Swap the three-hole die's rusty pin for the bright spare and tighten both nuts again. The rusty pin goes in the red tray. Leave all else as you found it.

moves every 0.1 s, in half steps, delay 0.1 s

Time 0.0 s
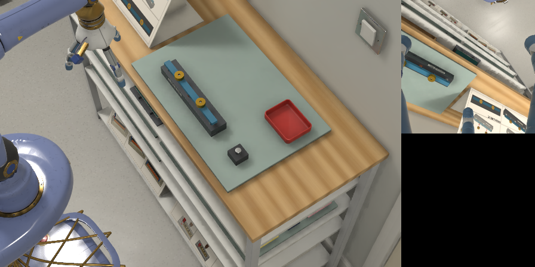C558 R429818512500600501439499579142t500418647i571541647m429541647e367759457

hold
B503498500
B512493500
B523487500
B532482500
B537478500
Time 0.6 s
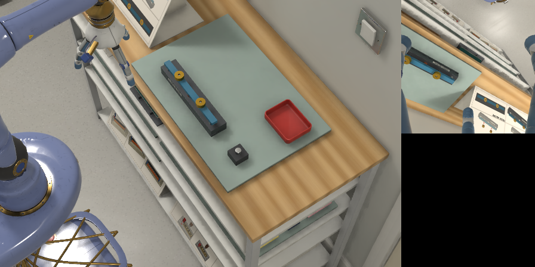C558 R437818513500600501439500579142t500418647i571541647m429541647e373759458

B538478500
B536479500
B529483500
B520488500
hold
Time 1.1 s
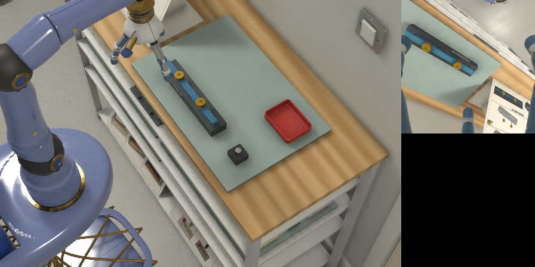C558 R458819516500600501439499579142t500418647i571541647m429541647e394759461

hold
hold
hold
hold
hold
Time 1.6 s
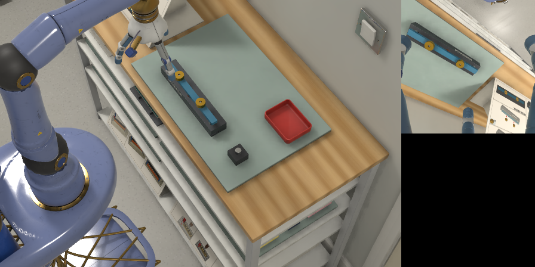C558 R459819516500600501439499579142t500418647i571541647m429541647e397759462

R503504501500518500500t500503500i498499500m502499500
R506508504500538500500t500508500i493496500m507496500
R507510506500554500500t500512500i490494500m510494500
R507512508500564500500t500511500i491495500m509495500
R507514508500568500500t500508500i491495500m509495500
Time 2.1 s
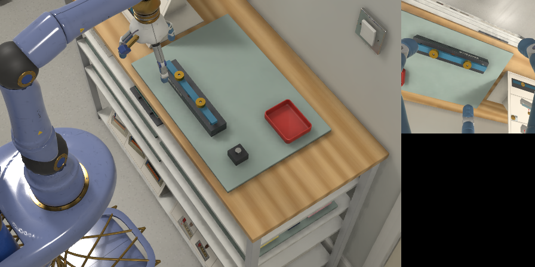C558 R460820517500600501465499594128t500428647i562536647m438536647e398759463

R510518509500570500500t500506500i491495500m509495500
R513522512500572500500t500505500i491495500m509495500
R516524513500570500500t500505500i491495500m509495500
R516526515500570500500t500506500i491495500m509495500
R516528515499570498500t500507500i491494500m509494500
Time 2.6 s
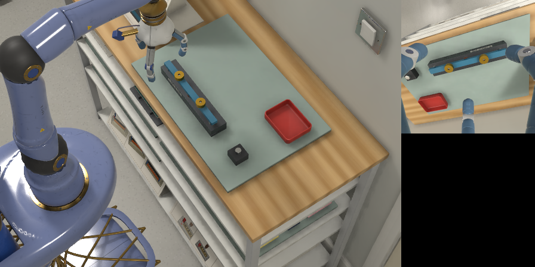C558 R463826520500600500530500595102t500438647i550529647m450529647e400760467

R519530516499570498500t500508500i490494500m509494500
R519530516502570499500t500508500i490494500m510494500
R517530517502570499500t500508500i490494500m510494500
R517530517499570498500t500508500i496498500m505498500
R519530516499570498500t500509500i495498500m505498500
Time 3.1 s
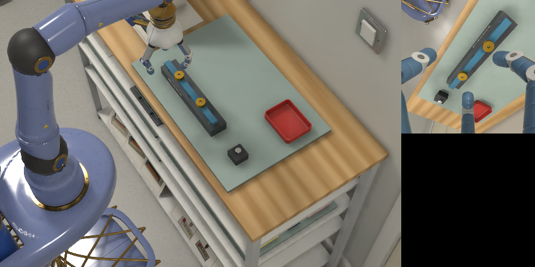C558 R468834524500600500582500557073t500449647i536521647m464521647e405761472

R518530514502570499500t500511500
R516528515502570499500t500512498i483490495m517490495
R516526515499570498500t500502499i499499499m501499499
R514524514499570498500t500505499i497498499m503498499
R512522510502570499500t500499501i507504502m493504502
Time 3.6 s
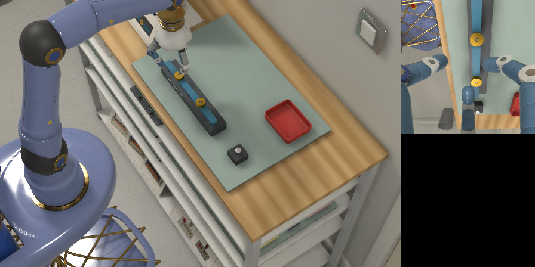C558 R473842528500600499600500494051t500462646i527516645m473516645e409763479

R510516509502570499500
R509514507499570498500i504502501
R507512506499570498500
R507510506502568499500
R506508504500558500500
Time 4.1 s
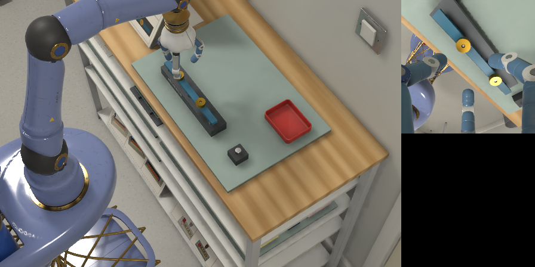C558 R476847531500600500571500430059t500462647i533519647m468519647e412764484

R503506503500546500500
R501502502499524498500
R500500500
R500500500500500500500
hold
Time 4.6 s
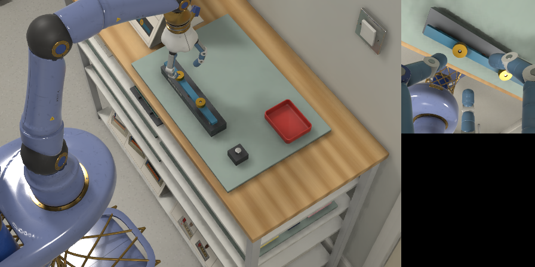C558 R476848531500600500555499416059t500462647i533519647m468519647e412765485

R500500500500504500500t500503500i497499500m503498500
R497508503500524500500t500505500i496497500m504497500
R495518504500548500500t500505500i496497500m504497500e494502513
R494526507500572500500t500505500i496497500m505497500e492504518
R492530507499588498500t500505500i495498500m505498500
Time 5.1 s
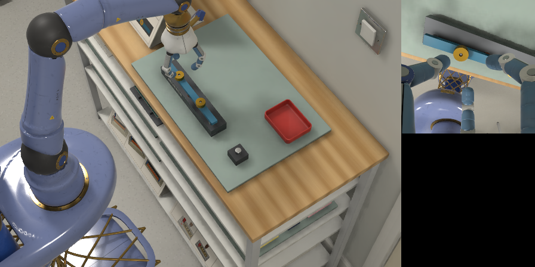C558 R475851532500600500524500403049t500467647i529516647m472516647e411765487

R492536507499594498500t500501500i498500500m502499500
R492538507501596497500t500514495i483491493m516491493
R494536507502596499500t500502500i498499500m501499500
R495530504500594500500t500512496i486492494m514492494
R498522501500580500500t500495502i506503503m494504503
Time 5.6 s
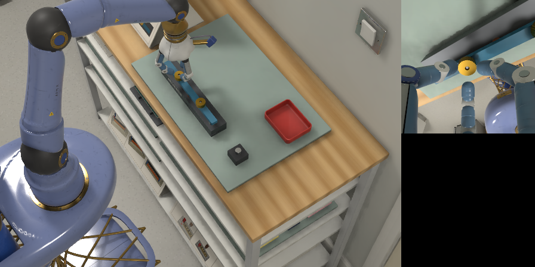C558 R474860534500600500447500415029t500476645i519511644m481511644e410767491

R498518501499562498500e490506519
R500512500499534498500e491506516
R500510500500512500500e497504510
hold
Ri502501501
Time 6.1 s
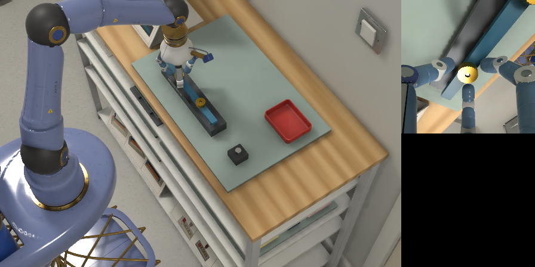C558 R473864534500600500419500442038t500472646i522513646m477514646e409768496

hold
Ri503502501
Rt500502500i500500501m502498500
R500498500t500508500i498499501m504497500
R501494502t500511500i495497501m506496500
Rt500504500i497498500m504498500
Rt500505500i496497500m504498500
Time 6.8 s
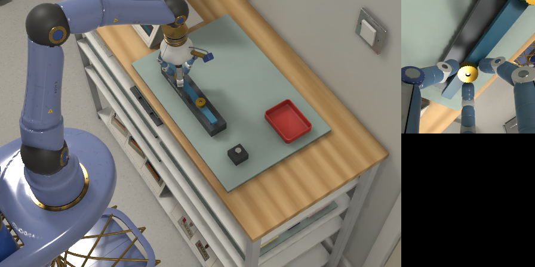C558 R474863534500600500419500441027t500480647i519511647m481511647e409768496

Rt500499500i496497500m504498500
Rt500504498i496498498m504498498
Rt500509496i490495495m509495495
Rt500514493i485492491m514492491
Rt500513494m514492492
R499498498500498500500i485492492
R499498498500486500500t500512495m513491493
